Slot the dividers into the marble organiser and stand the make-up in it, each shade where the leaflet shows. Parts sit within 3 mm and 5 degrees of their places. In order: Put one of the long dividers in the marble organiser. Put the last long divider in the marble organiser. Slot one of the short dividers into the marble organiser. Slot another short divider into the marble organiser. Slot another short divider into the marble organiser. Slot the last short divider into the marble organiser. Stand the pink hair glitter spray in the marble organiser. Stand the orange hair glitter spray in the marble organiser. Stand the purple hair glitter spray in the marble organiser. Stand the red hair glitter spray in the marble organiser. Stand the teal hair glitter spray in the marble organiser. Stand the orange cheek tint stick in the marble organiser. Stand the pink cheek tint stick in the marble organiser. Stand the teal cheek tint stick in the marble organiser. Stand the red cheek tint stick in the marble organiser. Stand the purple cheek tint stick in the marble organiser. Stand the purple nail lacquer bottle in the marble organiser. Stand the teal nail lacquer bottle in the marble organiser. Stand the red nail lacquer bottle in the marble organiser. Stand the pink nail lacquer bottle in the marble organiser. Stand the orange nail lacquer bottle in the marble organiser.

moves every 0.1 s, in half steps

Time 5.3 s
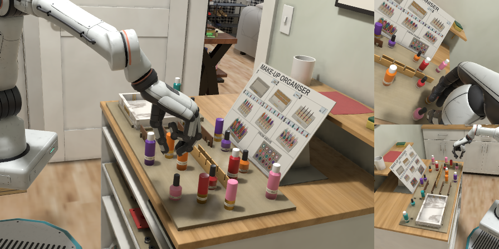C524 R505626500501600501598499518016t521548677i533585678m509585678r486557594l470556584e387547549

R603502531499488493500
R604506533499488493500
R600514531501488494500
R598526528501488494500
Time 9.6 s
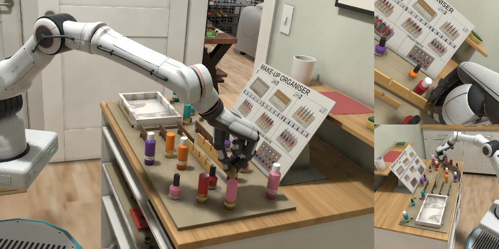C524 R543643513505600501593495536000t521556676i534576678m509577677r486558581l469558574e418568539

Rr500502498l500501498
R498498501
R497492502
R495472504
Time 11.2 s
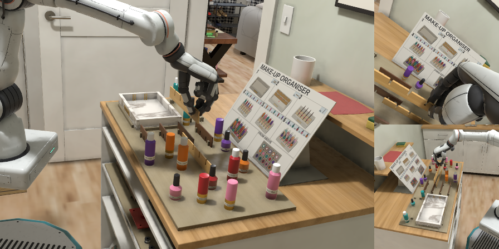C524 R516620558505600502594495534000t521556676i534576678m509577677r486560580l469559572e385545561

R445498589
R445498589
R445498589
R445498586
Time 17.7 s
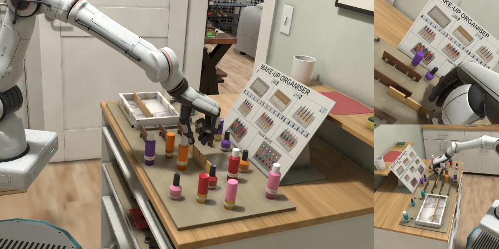C524 R521645557504600502593496536016t521548677i534585678m509585678r486557594l470556585e395548559

hold
hold
R498498501
hold
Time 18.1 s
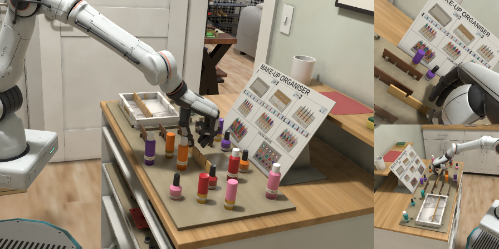C524 R521648557505600502593495535016t521548677i534585678m509585678r486557594l470556585e395548559

hold
hold
R497498502
hold
hold
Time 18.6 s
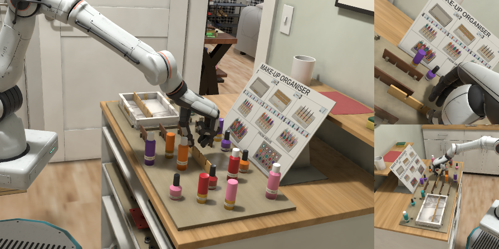C524 R521648557505600502593495535016t521548677i534585678m509585678r486557594l470556585e394548560

hold
R499512498t500506500i500494500m500495501
R499526498
R497528500t500506500i500493500m500495500
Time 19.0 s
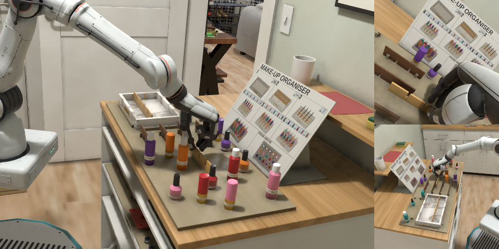C524 R521652557504600502593495535006t521553677i534580679m509581679r486557594l470556585e396549559

R497520500t500505499i500493499m500493499
R497512500t500505500
Rt500501500i499498500m500499500
Rt501506498i499498499m499500499r500500499l500500499
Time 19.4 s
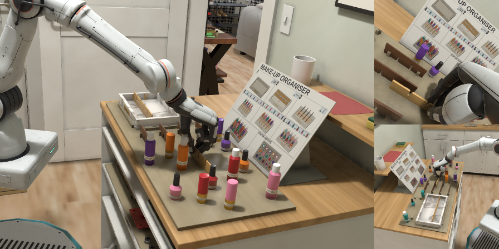C524 R521654557505600502593495535001t521554677i534576679m509577678r486557594l470556585e397549559

Rt501510496i499496498m499498498r500500496l500500496
Rt501511496i499495498m499496498l501500496
Rr500500496l501501496
Rm500495498r500500496l501501496
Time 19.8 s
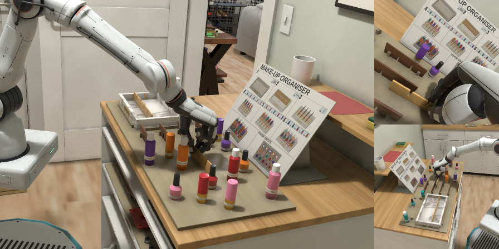C524 R521654557505600502593495535000t521556676i534576678m508578678r486557589l470556580e397549559

R500494500r500501496
R499478498i498495498r500501496l500501497
R497460500r500501496l500501497
R497446500
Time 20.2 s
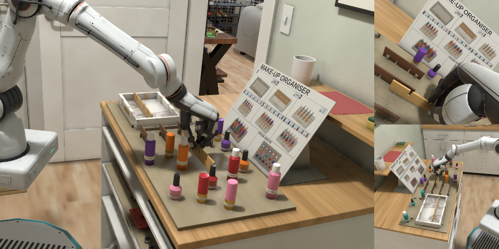C524 R521648557505600502593495535000t521556676i533576678m509577678r486558583l470558575e395549559

R498448501r499501496l500501497
R500468500
R500488500
Rr500502499l500501499
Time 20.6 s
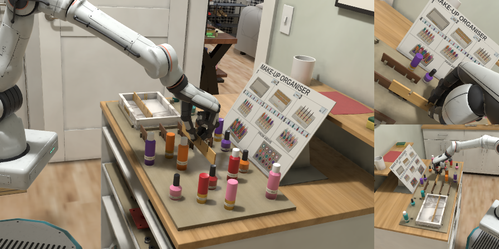C524 R521643557505600502593495535000t521556676i533576678m509577678r486559580l469559573e393548560

R497498500
R496494501
R495474506
R491452517
R479444542
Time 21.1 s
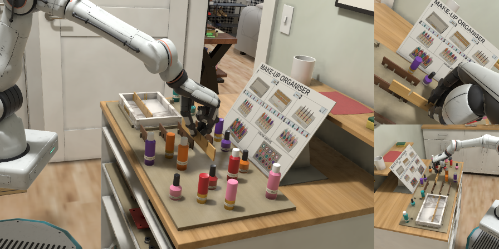C524 R520638559505600502593495535000t521556676i533576678m509577678r486560580l469560572e391547561

R469450567
R462464585
R459478588500500500500
R457490592500500500500
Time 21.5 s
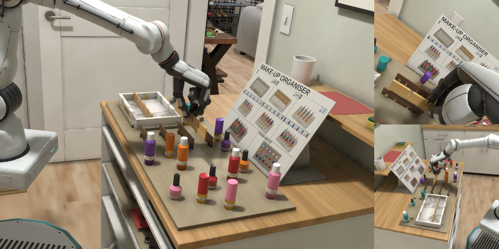C524 R514630573505600502593495535000t521556676i533576678m509577678r486560580l469560572e380544565

R459496593
R459498593
R457498594
R457498592502500499500
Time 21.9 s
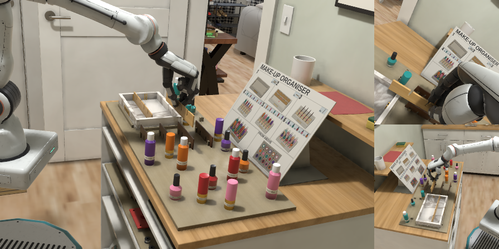C524 R503630596506600501594494535000t521556676i533576678m509577678r486560580l469560572e371542568

R456498593
R456498593
R459498590
R459498590
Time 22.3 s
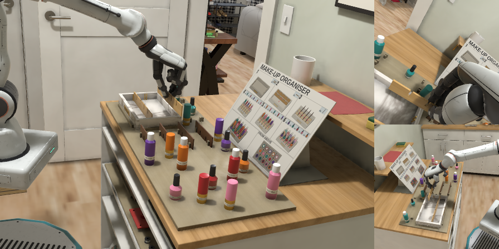C524 R494630617506600501594494534000t521556676i533576678m509577678r486560580l469560572e366542568

R457500592503500500500
R457506592
R460514589
R465530575
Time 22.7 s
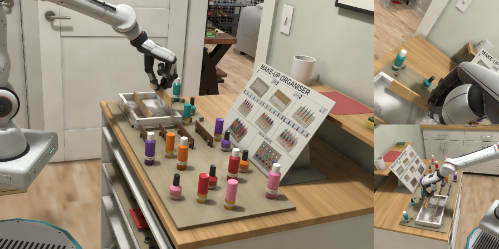C524 R485631637507600501594493534000t521556676i533576678m509577678r486560580l469560572e366542569

R473544557
R483548531
R493538508
R497520500
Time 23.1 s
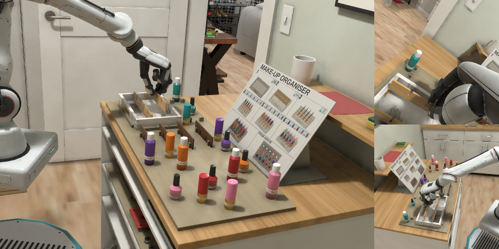C524 R481640645506600501594494534000t521556676i533576678m509577678r486560580l469560572e369542572

R499506498502502499500
hold
R499498498500500500500
hold
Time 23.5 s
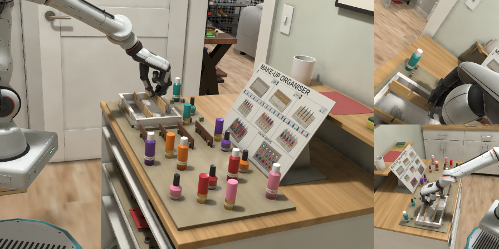C524 R481642645507600502594493534000t521556676i533576678m509577678r486560580l469560572e369542572

hold
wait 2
R499498496
hold
hold
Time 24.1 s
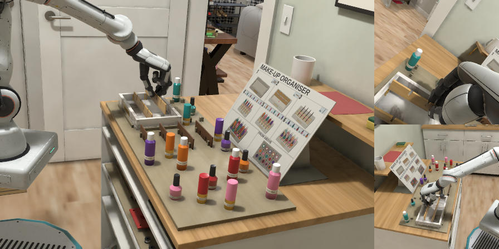C524 R481642645507600502594493534000t521556676i533576678m509577678r486560580l469560572e369542572

hold
R500500497
R500502497
R499506498
R499510498
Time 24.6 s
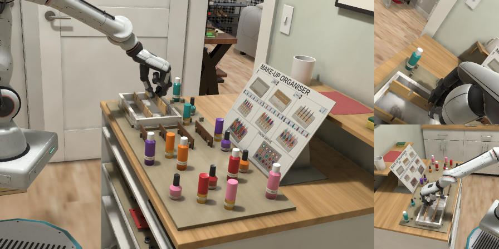C524 R481643645506600502594493534000t521556676i533576678m509577678r486560580l469560572e370542572

R499514498
R498516497
R498520497
R499524498
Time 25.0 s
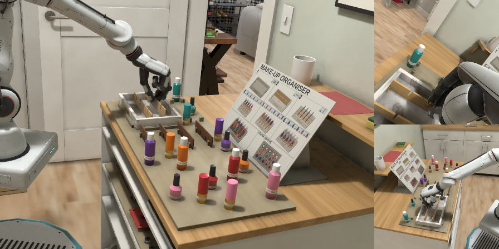C524 R481647645507600502594493534000t521556676i533576678m509577678r486560580l469560572e371542573

R499524498
R499516498
R499508498
hold
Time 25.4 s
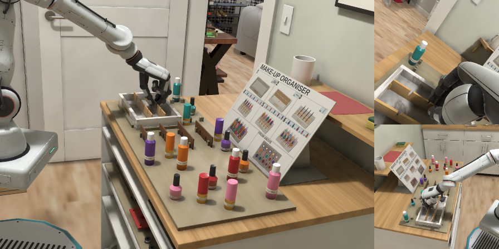C524 R481651645507600502594493534000t521556676i533576678m509577678r486560580l469560572e372543574

hold
Rt500505499i500498500m500498499
R499502498t501500500i500500501m500499500
Rt500499500i500501500m500501500
Rt500498500i500501499m500502500
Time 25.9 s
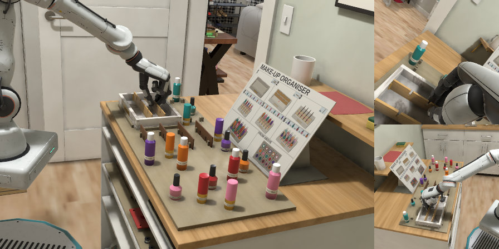C524 R481651645507600502594493534002t521554677i534577679m509578678r486560580l469560572e373543574

R499498498t500498500i500502499m500503500
R499492496t500498500i500503500m500503500
R499470496t500495500i500507500m500505500r500499502l501497503
R501450492r500497509l500498504
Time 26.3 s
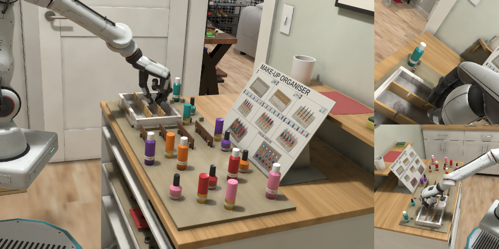C524 R481647645507600502594493534012t521550677i534583678m509583678r486559582l469558574e371543573

R507448464t501497500m500503500l501498508
R516460432r500499504l501500505
R520476411r500500503l501500502
R522490404r500500503l500500502
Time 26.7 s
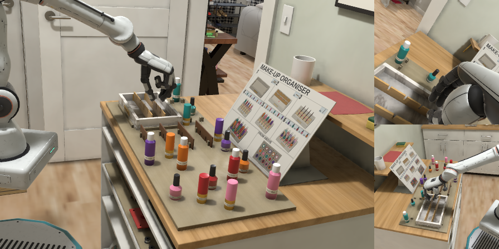C524 R485640630507600502594493534015t521548677i534585678m509585678r486557589l469557580e366542569

R521498400
R521498400r500500503l500500502
R521500403498500501500r500500503l501500502
R522498402
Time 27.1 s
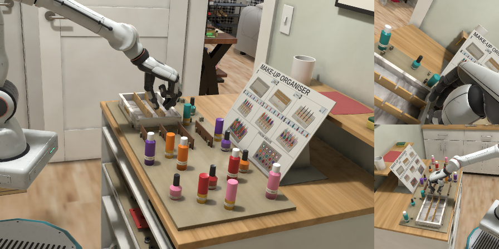C524 R489640611506600503594493534015t521548677i534585678m509585678r486557593l469557583e363542567

R522498402l501499501
R521502403l500499501
R520512408l500499501
R517522421
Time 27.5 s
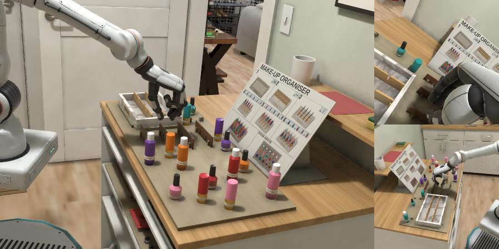C524 R495641589506600503594493534015t521548677i534585678m509585678r486557594l470556584e365542567

R509530447
R503532472
R500522490
hold
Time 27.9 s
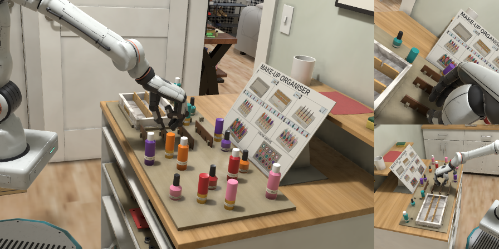C524 R496647583506600502594494534015t521548677i534585678m509585678r486557594l470555584e369542567

R499498498
R499498498498500501500
hold
hold
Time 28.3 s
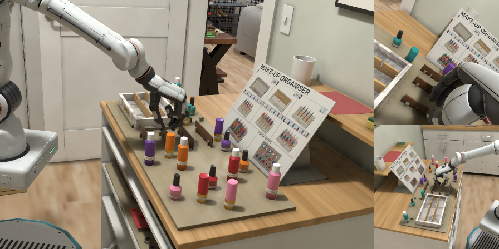C524 R496647583505600502594495534015t521548677i534585678m509585678r486557594l470555584e370542567

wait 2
R498498501
hold
R498500501
hold
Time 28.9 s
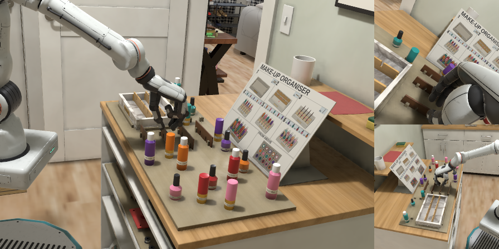C524 R496647583505600501594495534015t521548677i534585678m509585678r486557594l470555584e370542567

hold
hold
R499512498t500505500i500495500m500495500
R499524498502500499500
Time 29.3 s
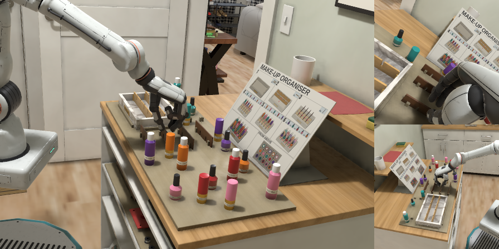C524 R496649583505600502594495534010t521551677i534582678m509582678r486557594l470555584e370542567

R499528498t500505500i500495500m500495500
R499522498t500505500i500495500m500495500
R497512500t500504500i500495500m500495500
Rt499500500i500495500m500499500
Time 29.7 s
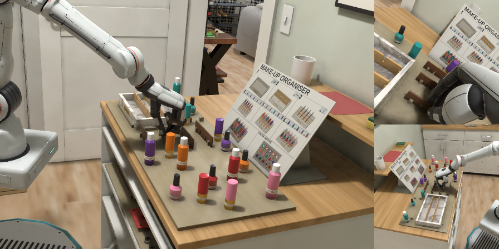C524 R496653583505600502594494534002t521555677i534577678m509578679r486557594l470555584e372542567

Rt500504498i499499499m500498498r500500499
R499500498t501508497i499498498m499497498r500500496l501501497
Rt501511497i499497498m499495498l501501496
Rt501509497r500500496
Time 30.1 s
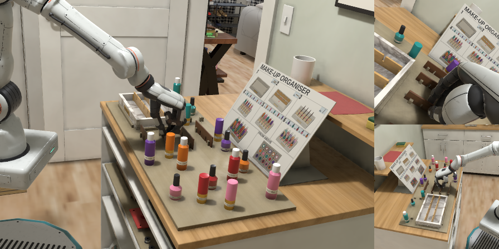C524 R496653583506600502594494534000t521556676i534577678m509578678r486557591l470556582e372542567

Ri499496499m500495498r500500496l501501497
R500496500r500500496l501501497
R500478500r500501496l500501497
R497460500r500501496l500501497
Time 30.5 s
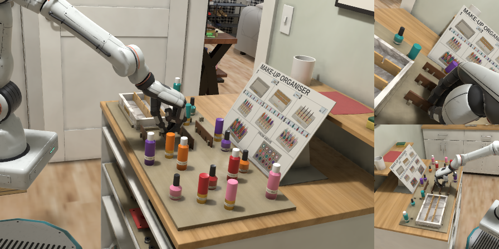C524 R496652583506600502594494534000t521556676i533577678m509577678r486558586l470558578e372542567

R497448500
R499450498r499501496l500501497
R499468498
R499488498r499501497l500501497
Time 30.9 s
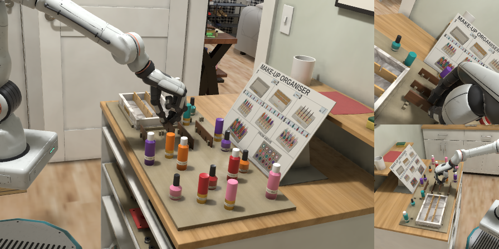C524 R496642583506600502594494534000t521556676i533577678m509577678r486559581l469559574e367542567

hold
Rr500502499
R498496501
R496478508500492500500
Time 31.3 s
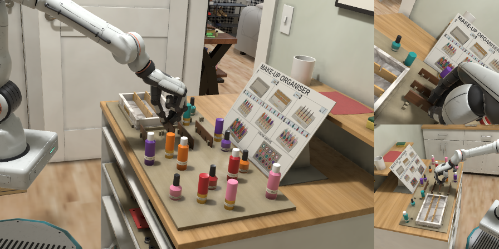C524 R496641584505600502594494535000t521556676i533577678m509577678r486560580l469560572e367542567

R492460519500482500500
R485460537500472500500
R479470554500466500500
R478480560501466502500
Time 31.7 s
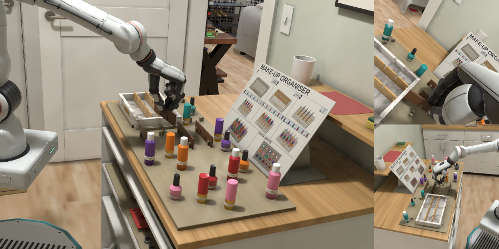C524 R493634593505600502584494554000t521556676i533577678m509577678r486560580l469560572e366542567

R477490561503464500500
R478496560503464500500
R480498559503464500500
R480498559504464502500
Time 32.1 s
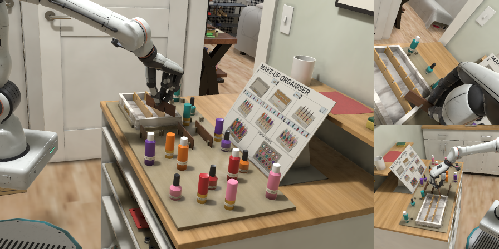C524 R488633606505600504566494575000t521556676i533577678m509577678r486560580l469560572e368542567

R479500554503464500500
R477500556503462500500
R479500554503464500500
R482500555504464502500
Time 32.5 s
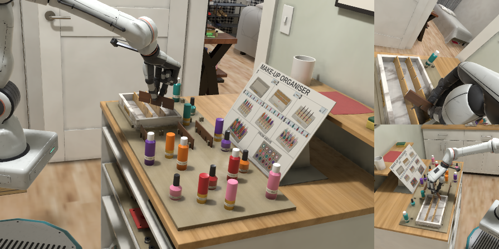C524 R483633618503600505543494590000t521556676i533577678m509577678r486560580l469560572e373542568

R481500553502464503500
R479500554501464502500
R479498554503464500500
R480498556503464500500
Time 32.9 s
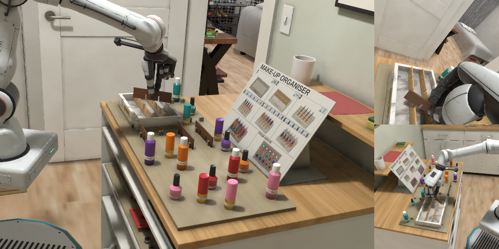C524 R479633631501600506517493598000t521556676i533577678m509577678r486560580l469560572e380544571

R479500557503464500500
R479500557501464502500
R478500560502464503500
R478500563504464502500
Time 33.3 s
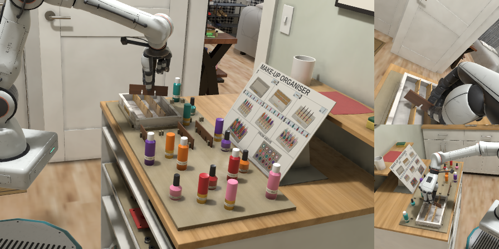C524 R475633642499600507493493600000t521556676i533577678m509577678r486560580l469560572e388546575

R476500564503464500500
R476502564501468502500
R477508558501472502500
R485520537503480500500
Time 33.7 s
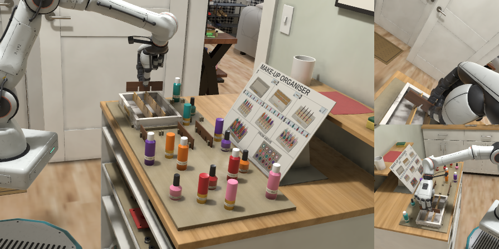C524 R470635657497600507466493594000t521556676i533577678m509577678r486560580l469560572e395550581

R492526516503488500500
R497518502
hold
hold
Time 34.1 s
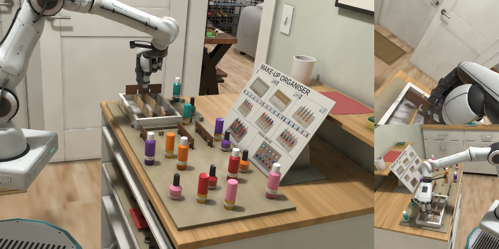C524 R469638659497600507463492593000t521556676i533577678m509577678r486560580l469560572e398551583

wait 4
R498496497
hold
hold
hold
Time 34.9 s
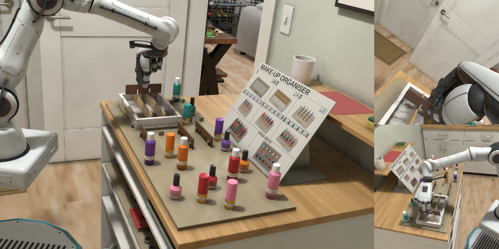C524 R469638658497600508464492593000t521556676i533577678m509577678r486560580l469560572e397551583

R499502498
R498506497502498499500
R498510497
R499512498
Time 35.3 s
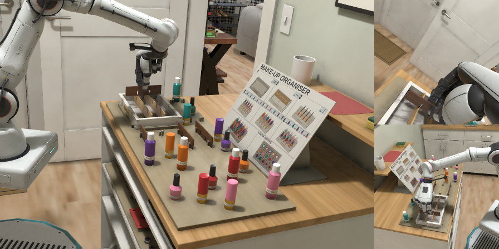C524 R469640658497600508463491592000t521556676i533577678m509577678r486560580l469560572e398551583

R499516498
R499520498
R499520498
R499520498
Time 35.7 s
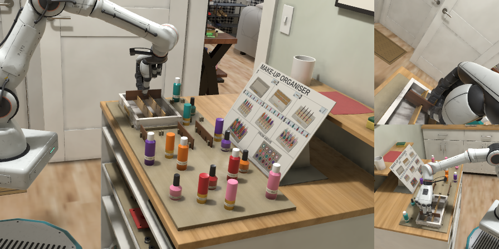C524 R469645658497600508463491592000t521556676i533577678m509577678r486560580l469560572e399552583

R496520498
R496520498
R499518498
R499514498
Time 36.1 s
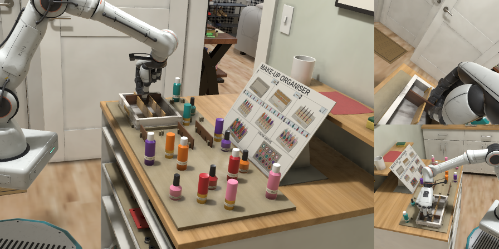C524 R469649658497600508463491592000t521556676i533577678m509577678r486560580l469560572e400552584

R499508498
hold
Rt501507498i499495498r500501499
hold
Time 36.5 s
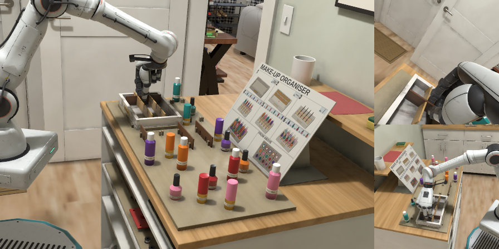C524 R469650658497600508463491592000t521556676i533577678m509577678r486561579l469560572e401552584

Rt501506498i499496498m500496498
Rt500502500i500499500m500499500
R498502497t500499500i500501500m500501500r500499500
Ri500502500m500502500
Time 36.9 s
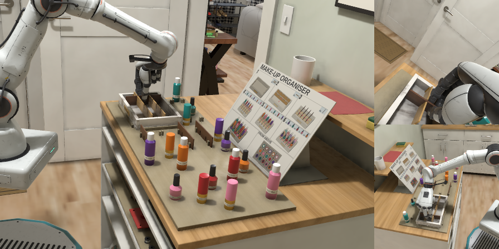C524 R469650658497600508463491592002t521554677i534578678m509578678r486560579l469560572e401552584

Rt500499500i500502500m500502500
R499496498t500498500i500503500m500503500
R499490498t500494500i500506500m500506500r500500502l500499502
R499468498500504500500t500495500r500499505l501496504
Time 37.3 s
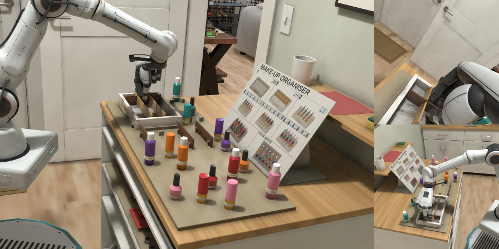C524 R469649658497600508463491593011t521550676i534583678m509583678r486560581l469559573e400552584

R501446494500510500500l500499506
R511432479500520500500r500498509l500499504
R520432461500530500500t500499500l501499507
R529448447500534500500r499501505
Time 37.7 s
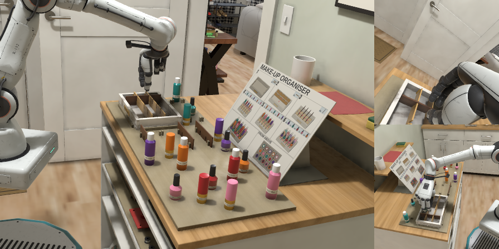C524 R473636653498600508480491598015t521549676i534585678m509585678r486558591l469556581e394549580

R535464437500536500500r500500503l501499504
R536478436498536501500l500500502
R535484437497536500500r500499502
R534490440499536498500
